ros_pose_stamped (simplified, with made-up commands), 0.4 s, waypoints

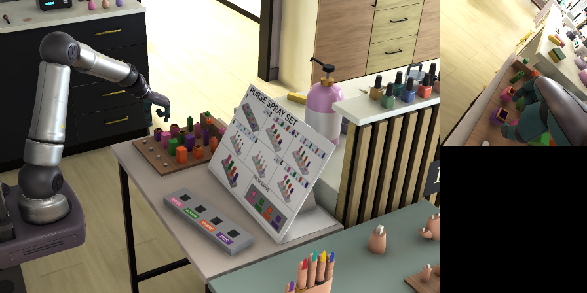R 524 323 86, 0 0 -100, 100 6 0, 28, tips 15 17 124, 16 77 125, 6 44 75, -10 40 66, -21 39 60. Base. Camera -84 -1344 1033, 39 76 -51, 89 -45 1
pose: {position: {x: 0.5242, y: 0.3233, z: 0.0860}, orientation: {x: -0.685, y: -0.728, z: 0.002, w: 0.002}}
gripper: {position: 0.0283}
thumb: {thumb_x: 0.0152, thumb_y: 0.0172, thumb_z: 0.1244}
index: {index_x: 0.0155, index_y: 0.0772, index_z: 0.1253}
middle: {middle_x: 0.0059, middle_y: 0.0438, middle_z: 0.0747}
ring: {ring_x: -0.0097, ring_y: 0.0405, ring_z: 0.0664}
little: {little_x: -0.0215, little_y: 0.0389, little_z: 0.0595}
base: {forward: 0.0000, left: 0.0000, turn_left: 0.000}

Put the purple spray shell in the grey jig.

pose: {position: {x: 0.5243, y: 0.3234, z: 0.0843}, orientation: {x: -0.685, y: -0.728, z: 0.002, w: 0.002}}
gripper: {position: 0.0152}
thumb: {thumb_x: 0.0151, thumb_y: 0.0249, thumb_z: 0.1235}
index: {index_x: 0.0156, index_y: 0.0681, index_z: 0.1243}
middle: {middle_x: 0.0060, middle_y: 0.0438, middle_z: 0.0741}
ring: {ring_x: -0.0097, ring_y: 0.0405, ring_z: 0.0654}
little: {little_x: -0.0206, little_y: 0.0391, little_z: 0.0592}
base: {forward: -0.0001, left: 0.0001, turn_left: 0.000}
